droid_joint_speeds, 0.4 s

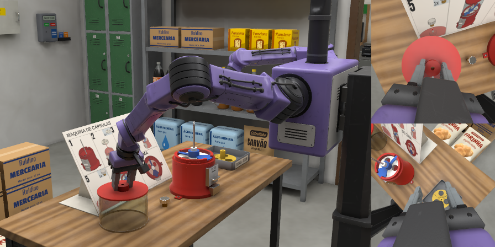R joints 123 70 57 106 -50 -62 -8, 552 -265 1046, 36 45 -82, 78 -63 0, 60. L joints 134 62 18 105 -67 -38 9, 527 361 889, 34 -18 -92, -46 -89 0, 39. Torso joints 769. Base. Camera -351 1366 1420, 52 -82 -25, -84 -54 0

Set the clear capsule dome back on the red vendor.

[0.00, 0.01, 0.00, 0.01, 0.00, 0.00, 0.00, 0.36, 0.15, 0.03, -0.04, 0.05, 0.05, -0.11, 0.03, 0.69, 0.000, 0.000, 0.000, 0.000]
